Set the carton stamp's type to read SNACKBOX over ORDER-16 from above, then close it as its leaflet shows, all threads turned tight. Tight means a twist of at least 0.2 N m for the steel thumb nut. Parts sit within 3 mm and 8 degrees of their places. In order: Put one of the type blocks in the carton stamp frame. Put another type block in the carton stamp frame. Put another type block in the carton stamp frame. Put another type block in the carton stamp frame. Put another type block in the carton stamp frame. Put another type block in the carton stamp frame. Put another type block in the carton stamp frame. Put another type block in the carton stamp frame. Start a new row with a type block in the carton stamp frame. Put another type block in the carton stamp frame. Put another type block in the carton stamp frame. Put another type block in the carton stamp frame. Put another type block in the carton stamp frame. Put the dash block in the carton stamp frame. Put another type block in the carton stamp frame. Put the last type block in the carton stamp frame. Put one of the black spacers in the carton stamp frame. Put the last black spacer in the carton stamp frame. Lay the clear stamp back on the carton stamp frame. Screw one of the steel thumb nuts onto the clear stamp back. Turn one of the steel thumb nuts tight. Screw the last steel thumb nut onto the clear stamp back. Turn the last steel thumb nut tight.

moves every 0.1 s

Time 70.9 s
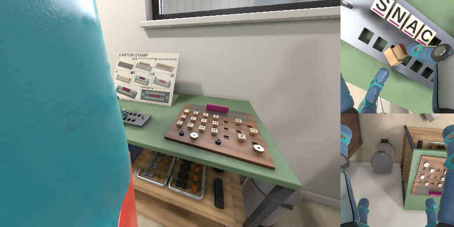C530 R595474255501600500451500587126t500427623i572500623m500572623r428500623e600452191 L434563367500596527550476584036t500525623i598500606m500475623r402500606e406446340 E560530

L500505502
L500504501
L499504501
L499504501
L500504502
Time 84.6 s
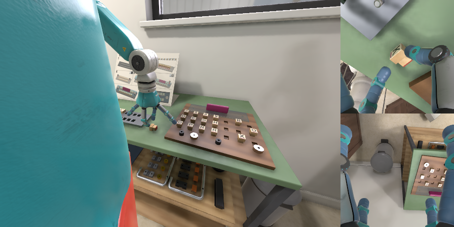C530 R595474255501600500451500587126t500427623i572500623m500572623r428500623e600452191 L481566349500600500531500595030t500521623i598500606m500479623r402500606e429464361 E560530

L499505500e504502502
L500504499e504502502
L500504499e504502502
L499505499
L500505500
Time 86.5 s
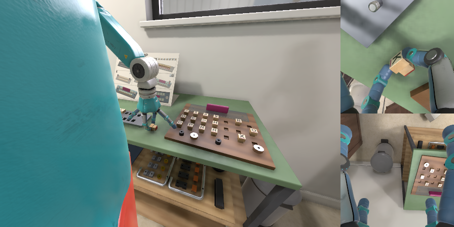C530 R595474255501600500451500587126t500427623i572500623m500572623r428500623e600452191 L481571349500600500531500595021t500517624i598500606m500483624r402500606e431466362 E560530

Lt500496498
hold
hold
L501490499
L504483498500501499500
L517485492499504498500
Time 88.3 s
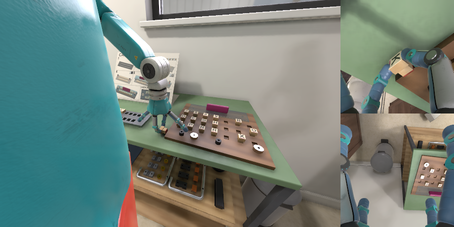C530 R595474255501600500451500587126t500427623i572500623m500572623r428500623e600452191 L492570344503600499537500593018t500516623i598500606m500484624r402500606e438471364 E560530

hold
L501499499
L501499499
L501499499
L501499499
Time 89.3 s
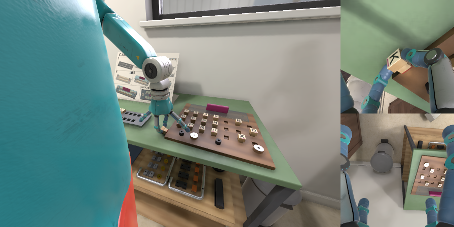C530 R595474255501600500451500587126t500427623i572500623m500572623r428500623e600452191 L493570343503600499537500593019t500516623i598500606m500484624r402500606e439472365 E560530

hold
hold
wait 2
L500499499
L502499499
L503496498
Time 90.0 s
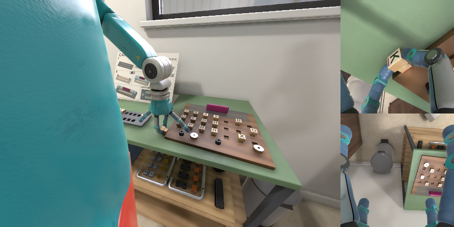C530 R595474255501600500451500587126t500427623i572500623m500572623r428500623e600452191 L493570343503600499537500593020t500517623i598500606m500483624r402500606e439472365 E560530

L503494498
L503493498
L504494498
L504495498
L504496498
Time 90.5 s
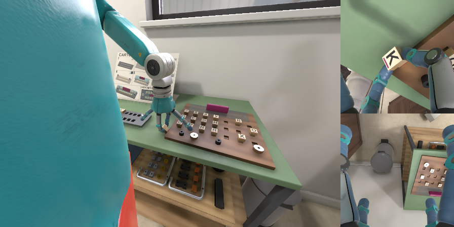C530 R595474255501600500451500587126t500427623i572500623m500572623r428500623e600452191 L495568342503600499537500593020t500517623i598500606m500483624r402500606e440471365 E560530

L505496497
L506496497
L505497497
L505499498
L505500498
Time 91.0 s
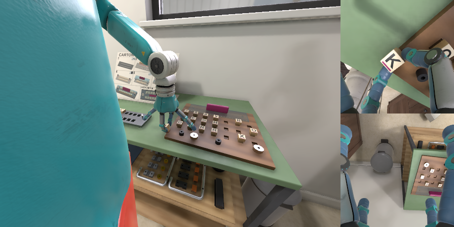C530 R595474255501600500451500587126t500427623i572500623m500572623r428500623e600452191 L498567341503600499537500593020t500517623i598500606m500483624r402500606e442472365 E560530

L505500498
L504499498
L504499497
L504498497
L504498498
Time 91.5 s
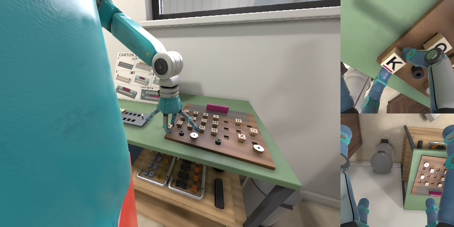C530 R595474255501600500451500587126t500427623i572500623m500572623r428500623e600452191 L501567340503600499537500593020t500517623i598500606m500483624r402500606e444474366 E560530

hold
L501499499
hold
hold
Lt500506500m500496500
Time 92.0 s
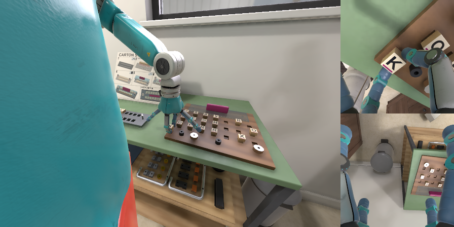C530 R595474255501600500451500587126t500427623i572500623m500572623r428500623e600452191 L502567340503600499537500593020t500517623i598500606m500483624r402500606e445474366 E560530

Lt500507499
Lt500506498m500496499
Lt500504500m500496500
Lt500500501m500498500
Lt500499501m500499500
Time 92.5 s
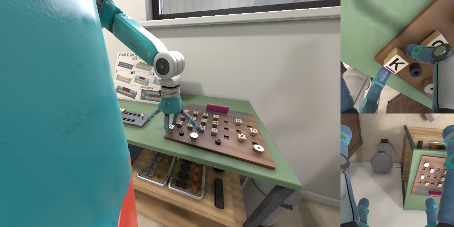C530 R595474255501600500451500587126t500427623i572500623m500572623r428500623e600452191 L502567340503600499537500593032t500524623i598500606m500478623r402500606e445474366 E560530

hold
Lt500499500
Lt500499500
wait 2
L498497501501499502500
L497496502501499503500
L498496501
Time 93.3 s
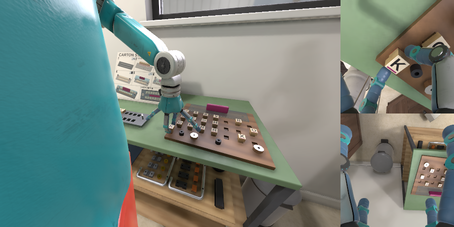C530 R595474255501600500451500587126t500427623i572500623m500572623r428500623e600452191 L501566340501600499537500593030t500522623i598500606m500478623r402500606e445474366 E560530

hold
hold
hold
Lt500495500m500505500
hold
hold
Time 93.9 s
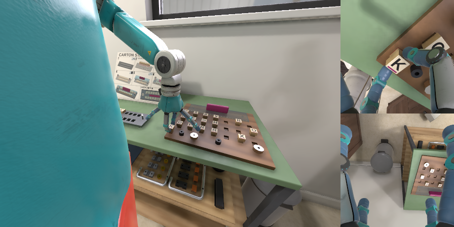C530 R595474255501600500451500587126t500427623i572500623m500572623r428500623e600452191 L501566340501600500537500593023t500518623i598500606m500481624r402500606e445474366 E560530

hold
Lm500503499
Lt500498500m500504499
Lt500497500m500506498
Lt500496500m500506498
L499499500t500496499m500507497
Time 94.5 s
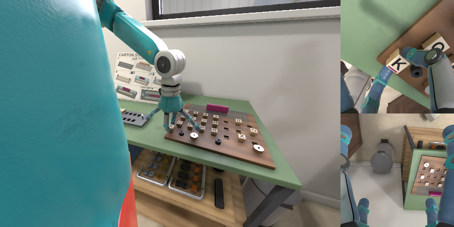C530 R595474255501600500451500587126t500427623i572500623m500572623r428500623e600452191 L501566340501600500537500593021t500517624i598500606m500483623r402500606e445474366 E560530

Lt500495498
hold
hold
Lt500492496i497500503m500509496r502500502
L499498500t500486493i495500504m500518491r504500504
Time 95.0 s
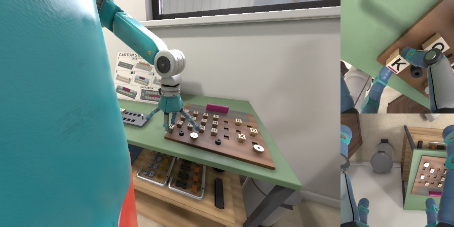C530 R595474255501600500451500587126t500427623i572500623m500572623r428500623e600452191 L501566340501600500537500593020t500516624i598500607m500483623r402500607e445474366 E560530

L499497500t500481489i495500504m500525484r506500505
L500495499t500482490i495500504
L500490499i495500504r505500504
L497483501i495500504m500525485r505500504
L487475508500499500500i495500504r505500504
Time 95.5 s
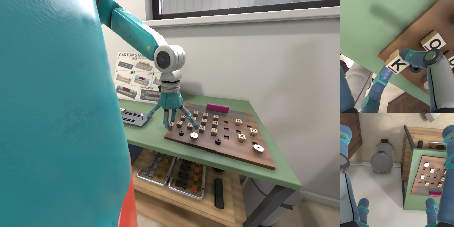C530 R595474255501600500451500587126t500427623i572500623m500572623r428500623e600452191 L501562341501600500537500593018t500515623i590500613m500484623r409500613e443471366 E560530

L475472515i494500504r506500504
L464480523500499500500i494500504r506500504
L457493527500499500500
L453499530i494500503r506500503
L453499530500499501500i494500503r506500503
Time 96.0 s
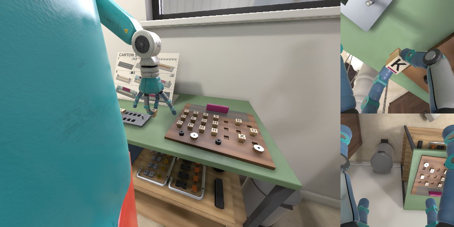C530 R595474255501600500451500587126t500427623i572500623m500572623r428500623e600452191 L482555353501600500535500594018t500515623i583500618m500484623r417500618e425456357 E560530

L453499530500498500500i494500503r506500503
L453499530
L452499530500499500500i496500502r504500502
L454501529500499501500
L457507527e492497493
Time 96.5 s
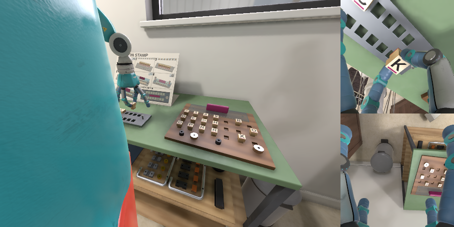C530 R595474255501600500451500587126t500427623i572500623m500572623r428500623e600452191 L457555369500600500532500595018t500515623i576500621m500484623r423500621e415446348 E560530

L464513523500499500500
L478518515
L491519505
L499511500
L499503499
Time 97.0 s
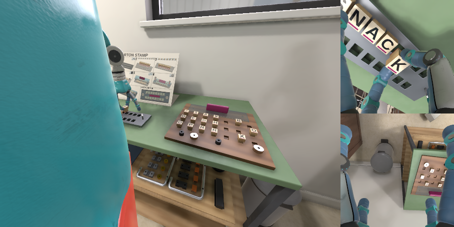C530 R595474255501600500451500587126t500427623i572500623m500572623r428500623e600452191 L447563376500600499531501595018t500515623i576500621m500484623r424500621e416450350 E560530

hold
hold
L500499500i506500497r494500497
Li510500495r493500496
Li510500495
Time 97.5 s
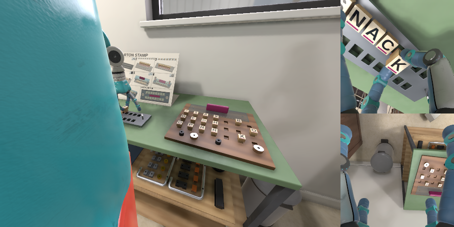C530 R595474255501600500451500587126t500427623i572500623m500572623r428500623e600452191 L447563376500600500531500595018t500515623i580500620m500484623r421500620e416450350 E560530

Li509500494
Li509500494
Li508500494r499500500
Li508500494
hold
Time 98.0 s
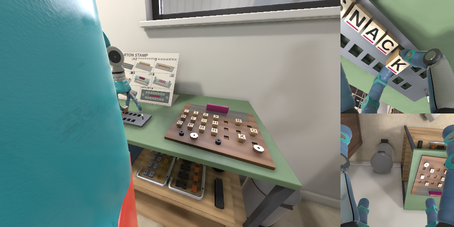C530 R595474255501600500451500587126t500427623i572500623m500572623r428500623e600452191 L447563376500600500531500595018t500515623i593500611m500484623r416500617e416450350 E560530

hold
L500499500501500500500
L500500500502500499500
L500501500
L500503500501500500500
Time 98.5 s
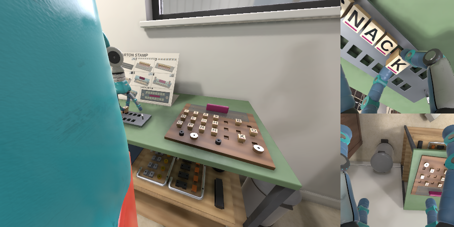C530 R595474255501600500451500587126t500427623i572500623m500572623r428500623e600452191 L447564376501600501531499595018t500515623i596500609m500484623r417500618e416450350 E560530

L500505500
L500505500
L499504500
L499504500
L499505500
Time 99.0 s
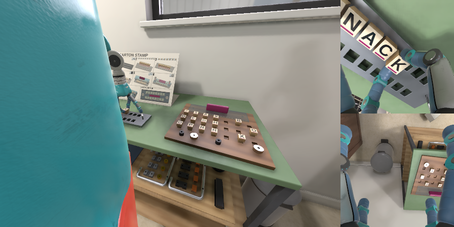C530 R595474255501600500451500587126t500427623i572500623m500572623r428500623e600452191 L447567376500600502531498595018t500515623i596500609m500484623r417500618e417452351 E560530

L500505500
L500504500
hold
hold
hold
L499498499t500487493i502500498m500519490
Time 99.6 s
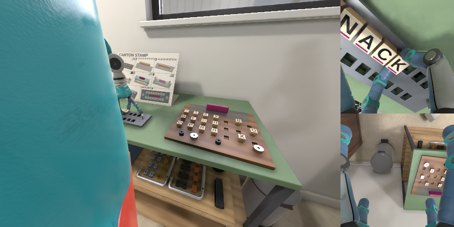C530 R595474255501600500451500587126t500427623i572500623m500572623r428500623e600452191 L447569376501600502531498595018t500515623i596500609m500484623r417500618e418453352 E560530

Lt500495498i501500499m500507497
L500498500t500501500i499500500m500499500
L500496500t500502500i499500501m500498500
L500490500t500503500m500497500
L502483499t500504500m500496500
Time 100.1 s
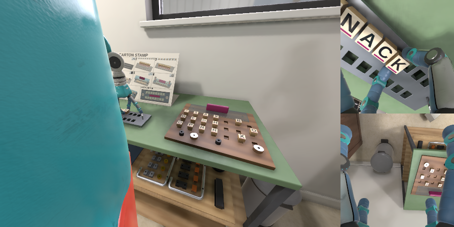C530 R595474255501600500451500587126t500427623i572500623m500572623r428500623e600452191 L447567376500600502531498595023t500518624i596500609m500481623r417500618e417452351 E560530

L514476497t500506500m500495500r494500496
L528475494500501500500r491500494
L542483492m500498500r491500493
L550493491i500500499r492500494
L554498490499501500500
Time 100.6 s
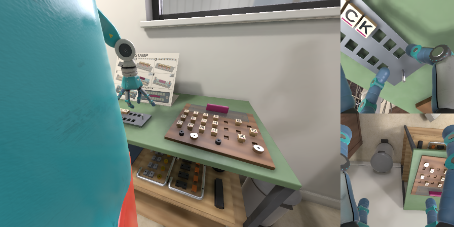C530 R595474255501600500451500587126t500427623i572500623m500572623r428500623e600452191 L464558373501600502532498595034t500524624i595500609m500477623r408500612e419451352 E560530

L553499490i501500499
L554498490500501500500r498500499
L553498490i500500501
L554499489i500500501
L553499490500501500500e539519516
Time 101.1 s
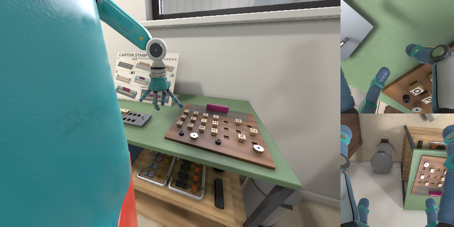C530 R595474255501600500451500587126t500427623i572500623m500572623r428500623e600452191 L492558367500600501533499594034t500524624i597500608m500477623r405500609e433463362 E560530

L553498490r499500499
L552498490i501500499
L553499489500501499500
L554498489
L552498489500501500500
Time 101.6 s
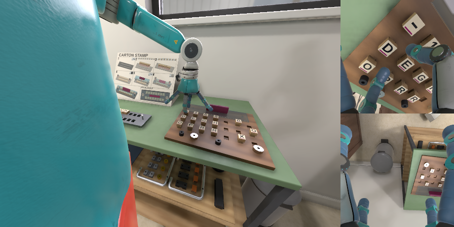C530 R595474255501600500451500587126t500427623i572500623m500572623r428500623e600452191 L519559363500600501535499594034t500524624i595500610m500477623r405500610e457473367 E560530

L552498490
L552498490500501500500
L552498490
L553498489
L552499489500501499500
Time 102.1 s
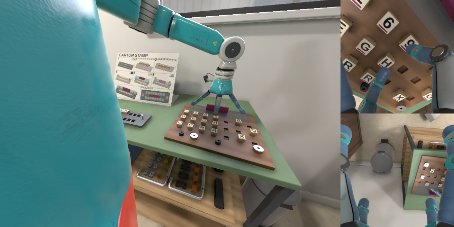C530 R595474255501600500451500587126t500427623i572500623m500572623r428500623e600452191 L550558357500600500536500593034t500524624i595500609m500477623r405500610e482481363 E560530

L549501490
L545503491
L532508493500500500500
L517511496
L505509499
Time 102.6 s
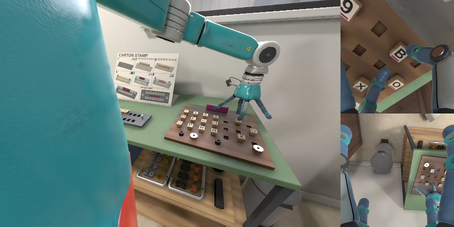C530 R595474255501600500451500587126t500427623i572500623m500572623r428500623e600452191 L570562353500600500537501593034t500524624i595500609m500477623r405500610e501487353 E560530

hold
hold
hold
L500504500
L500510499
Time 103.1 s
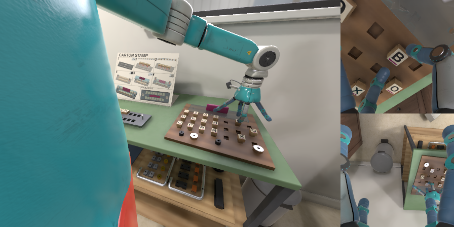C530 R595474255501600500451500587126t500427623i572500623m500572623r428500623e600452191 L571565353500600500537500593034t500524624i595500609m500477623r405500610e502488353 E560530

L500511499
L499509500
L499505500
hold
hold
Lt500493499i503500497m500505500r497500497
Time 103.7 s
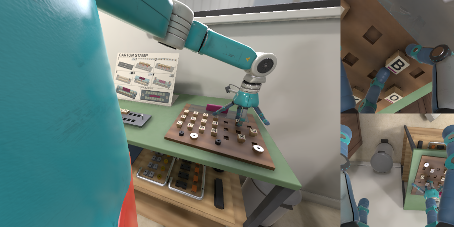C530 R595474255501600500451500587126t500427623i572500623m500572623r428500623e600452191 L571569353500600500537500593034t500524624i595500609m500477623r405500610e502490352 E560530

hold
Lt500494500m500505500
Li503500497m500504499r497500497
hold
Li503500497m500504499
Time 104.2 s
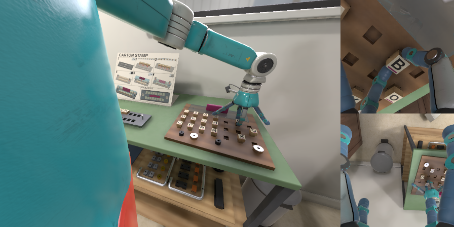C530 R595474255501600500451500587126t500427623i572500623m500572623r428500623e600452191 L571568353500600500537500593022t500517624i596500608m500482623r404500609e502490352 E560530

Lt500499499i503500497m500505499r497500497
Lt500498499i503500497m500505500
Lt500497498i503500497r497500497
Lt500496498i503500497m500505499r497500497
Lt500496498i503500497m500506498r497500497
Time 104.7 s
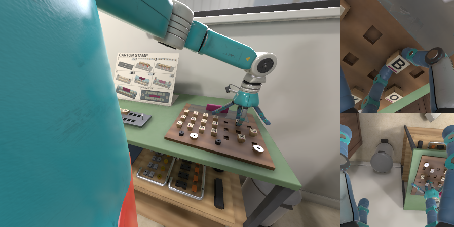C530 R595474255501600500451500587126t500427623i572500623m500572623r428500623e600452191 L571568353500600500537500593021t500517623i600500605m500483624r403500608e502490352 E560530

Lt500495498i503500497r497500497
Lt500498499i497500503m500507497r501500501
L499498499t500492496i494500506m500516492r503500503
Lt500486493m500525486r506500505
L500497500t500483491i494500506m500526484r507500506
L500495500i493500505r506500505
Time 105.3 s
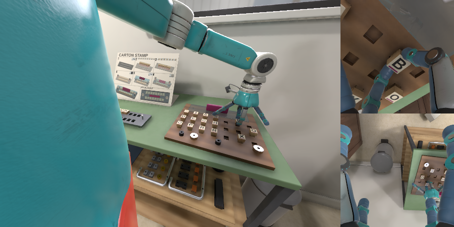C530 R595474255501600500451500587126t500427623i572500623m500572623r428500623e600452191 L571568353500600500537500593018t500517623i595500610m500485623r407500612e502490352 E560530

L499489500t500483490i494500505m500524485r505500504
L497481500i495500504r506500504
L489472501i494500504
L478466503e476475518
L463475506t500484491r504500503
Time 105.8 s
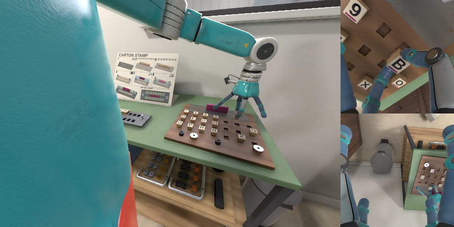C530 R595474255501600500451500587126t500427623i572500623m500572623r428500623e600452191 L566557353500600500537500593018t500516622i585500617m500485623r415500617e497483357 E560530

L451489508500499500500i495500503r505500503
L445497509i494500503
L446498509i494500503r501500500
L446499509r501500500
L446499510499499500500i496500502r502500501
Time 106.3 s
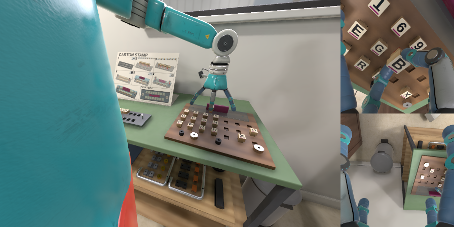C530 R595474255501600500451500587126t500427623i572500623m500572623r428500623e600452191 L539554358501600500536499593018t500516623i579500620m500485623r419500620e471475366 E560530

L446499510
L446499509500499501500r504500502
L445499509
L445500509500499500500
L446500509
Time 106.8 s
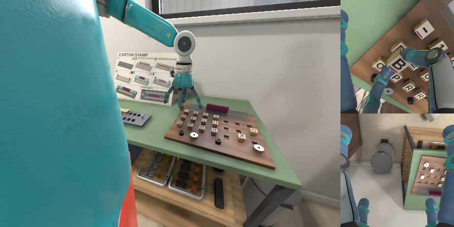C530 R595474255501600500451500587126t500427623i572500623m500572623r428500623e600452191 L510554364501600500534500594018t500516623i576500622m500485623r423500622e445468366 E560530

L445499509
L446499509499499501500
L446499509
L446499510500499500500
L446499509500499500500
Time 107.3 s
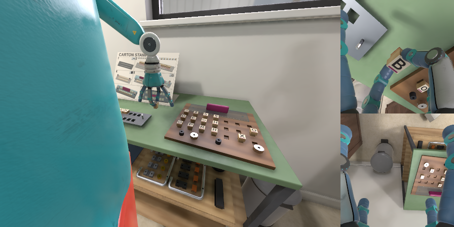C530 R595474255501600500451500587126t500427623i572500623m500572623r428500623e600452191 L481554369500600500533500594018t500516623i576500622m500485623r423500622e425456357 E560530

L446499509
L447501509500499500500
L450507509
L458513507
L474518504
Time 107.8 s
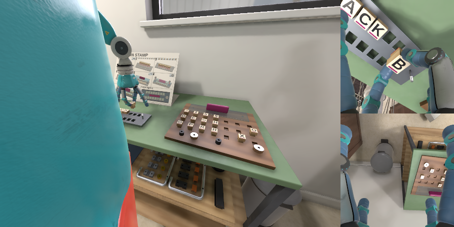C530 R595474255501600500451500587126t500427623i572500623m500572623r428500623e600452191 L455558374500600500532500595018t500516623i576500622m500485623r423500622e416448349 E560530

L490519502
L499512500
hold
hold
hold
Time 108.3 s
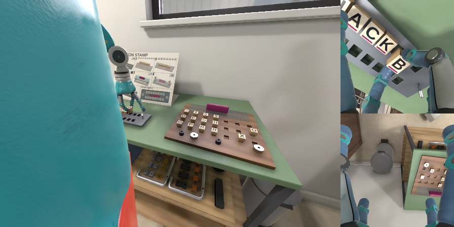C530 R595474255501600500451500587126t500427623i572500623m500572623r428500623e600452191 L452563374500600500532500595018t500516623i576500622m500485623r423500622e418450351 E560530

Lt500483491i507500496m500524486r494500496
Li510500495
Li510500495
Li509500494
hold
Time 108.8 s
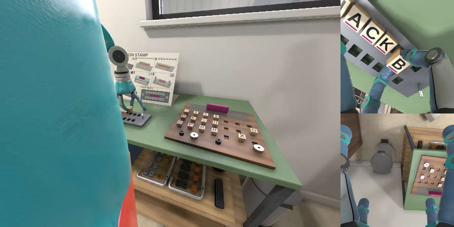C530 R595474255501600500451500587126t500427623i572500623m500572623r428500623e600452191 L452563374500600500532500595018t500516623i586500616m500485624r418500618e418450351 E560530

hold
Li507500495
Li508500494
hold
hold
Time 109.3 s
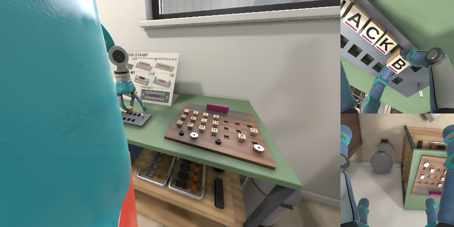C530 R595474255501600500451500587126t500427623i572500623m500572623r428500623e600452191 L452563374500600500532500595018t500516623i596500609m500485624r417500618e418450351 E560530

L499500500
L499502499
L499504499499500500500
L500505499
L500505500
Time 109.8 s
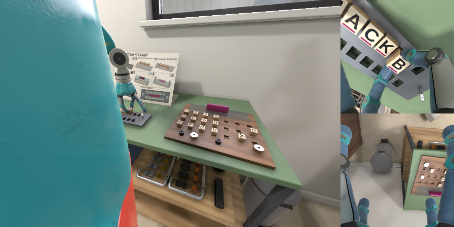C530 R595474255501600500451500587126t500427623i572500623m500572623r428500623e600452191 L452565374500600499532501595018t500516623i596500609m500485624r417500618e418452352 E560530

L500505500
L500504500
L499504500
L499504499
L500503499
